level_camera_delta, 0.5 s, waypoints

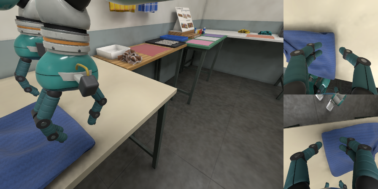R -137 192 161, -16 97 -17, -67 -23 -71, 45, tips 0 -32 146, 12 30 147, -12 30 147. L -294 190 305, -14 98 -16, 67 21 71, 45, tips 0 31 146, 12 -31 147, -12 -31 147. Base. Head 0 35. Camera 1059, 0 58 81, 100 0 0

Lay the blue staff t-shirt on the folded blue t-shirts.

R497501501499495503501i500500500m500500500 L488501496499494502501t500500500i500500500m500500500 B500500500
